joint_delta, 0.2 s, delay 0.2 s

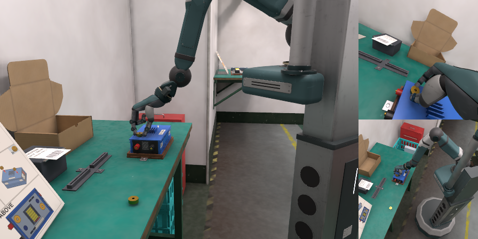R joints -58 47 118 -28 25, 327 472 81, -13 25 -96, 79 62 5, 9, tips 13 31 124, 16 64 126, 7 46 63. Torso joints 719. Base. Camera -556 841 376, 83 -50 -26, -52 -86 -1

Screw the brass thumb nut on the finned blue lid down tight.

R500501500499502511t501492500i500508500m500498505 B500500500
